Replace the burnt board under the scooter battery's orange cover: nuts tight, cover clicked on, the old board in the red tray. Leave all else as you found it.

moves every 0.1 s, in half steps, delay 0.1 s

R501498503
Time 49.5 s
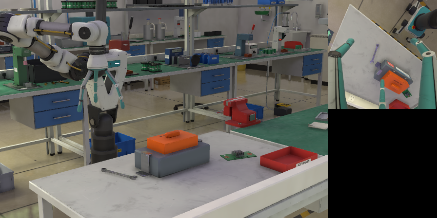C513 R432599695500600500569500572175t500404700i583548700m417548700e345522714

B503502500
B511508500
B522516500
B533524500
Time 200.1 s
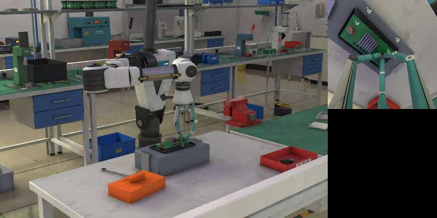C513 R515637709500600499572500569009t500489700i510506699m490505699e433568677

hold
hold
hold
hold
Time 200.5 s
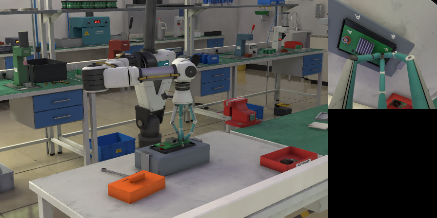C513 R515637709501600500580500560009t500489700i510506699m490505700e432568678

Rt500505498i495497498m505496498
R501496503500492500500t500502499i498499499m502499499
R501498503500454500500t500499500i501500500m499500500
R501498503499410502500t500499500i501501500m499501500
R501498503499374502500t500498500i502501500m499501500e493502500
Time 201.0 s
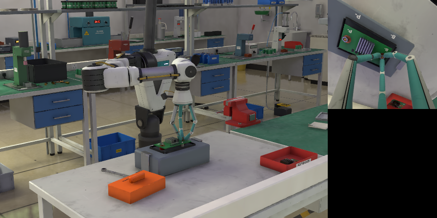C513 R515637709501600500573500569012t500488700i510506699m489506700e432568677

R501498503499358502500t500498500i502501500m498502500
R501498503500352500500t500495500i504502500m496503500
R501498503500352500500m497502500
R501498503500350500500t500498500i502501500e490504501
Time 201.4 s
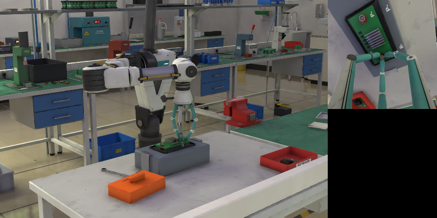C513 R515637709500600500506500600019t500484700i514508699m486508700e433569677

R501498503498350499500
R500498504498350499500
R500498504498350499500e493500503
R499498502500350500500
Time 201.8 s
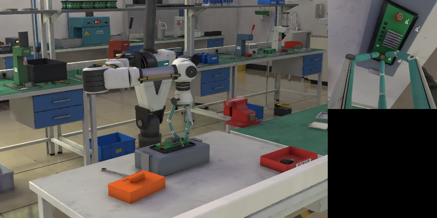C513 R515637709500600500440500580022t500483700i515508699m485508700e433569677

R501498503500350500500m501500500
R501498503500350500500
R501498503498350499500
R501498503498350499500e492502502
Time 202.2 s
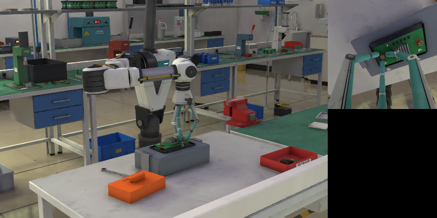C513 R515637709500600500400500501021t500483700i515508699m485508700e433570677

R501498503498350499500
R501498503500350500500
R499498502499350502500
R499498502499350502500e493502500
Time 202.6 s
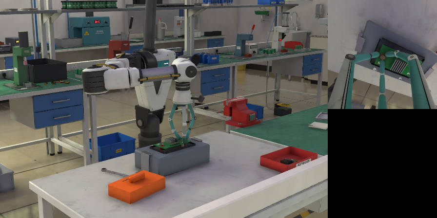C513 R515637709500600500430500428021t500483700i515508699m485508700e433570677

R498498503498350499500
R500498504500350500500
R500498504500350500500
R501500503500350500500e496500502
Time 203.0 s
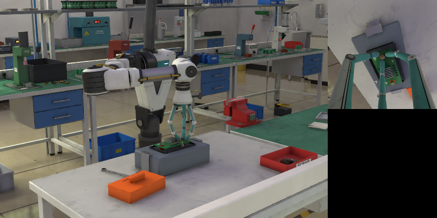C513 R515637709500600500504500400021t500483700i515508699m485508700e433570677

R501500503500350500500
R501498503500350500500
R501498503500358500500t500504500i498499500m503499500
R501498503500396500500t500506500i496498500m505498500
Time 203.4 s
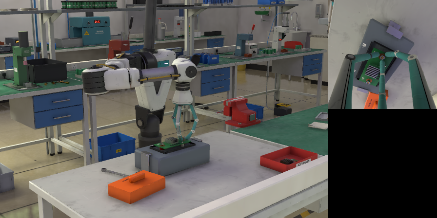C513 R515637709500600500575500434021t500483700i515508699m486508700e433570677

Rt500506500i496498500
R501498503498476499500t500506500i496498500m504497500
R501500503498500499500t500501500i496498500m501500500
R501500503500544500500i496497500
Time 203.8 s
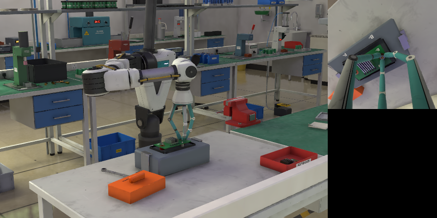C513 R515637709500600500593500463012t500489700i511506699m489506700e433571677

R501500503500590500500t500505498i497498498m505497498e492496502
R501500503500626500500t500509497i493497497m509494497
R501500503500642500500
R501498503500648500500m507494497
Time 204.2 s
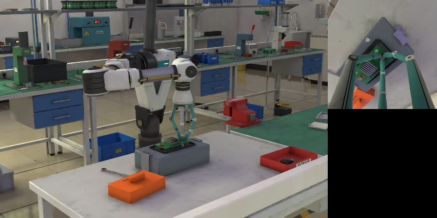C513 R515637709500600500568500427009t500490700i510505699m490506700e433570677

R501498503500650500500t500507498e490500501
R501498503500650500500
R501498503500650500500
R501498503500650500500e492494502
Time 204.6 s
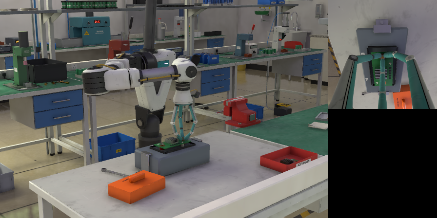C513 R515637709500600500495500400009t500490700i510505699m490506700e433570677

R501498503500650500500
R499498502500650500500i492497497m506493497
R499498502500650500500
R499498502500650500500
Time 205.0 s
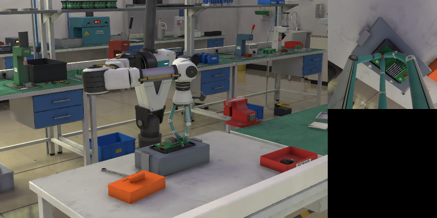C513 R515637709500600500424500435009t500490700i510505699m490506699e433570677

R498498503500650500500e493494503
R500498504500650500500
R500498504500650500500
R500498504500650500500
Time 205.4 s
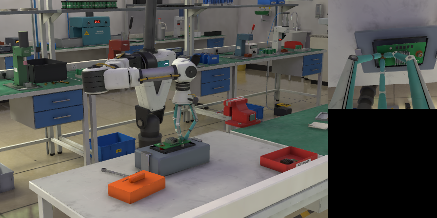C513 R515637709500600500400500500009t500490700i510505699m490505699e433569677

R500498504500650500500
R500498504500650500500e494500501
R500498504500650500500
R500498504502650501500
